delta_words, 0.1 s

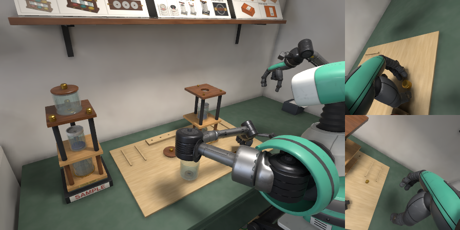R 496 310 924, 0 100 0, -38 0 92, 64, tips 15 7 125, 24 86 125, 7 87 125, -10 40 66, -22 39 59. L 396 626 823, 2 100 5, -32 6 -95, 32, tips 14 -23 125, 24 -70 126, 6 -71 126, -10 -40 66, -21 -39 59. Base. Camera 660, 1 46 89, 100 -2 0

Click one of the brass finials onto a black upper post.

R right 0 close 1t500500500i500500500m500500500r500500500l500500499 L right 1 down 4 near 1 tipaway 0 open 1t500500500i500500500r500500500l500500500 B500500500
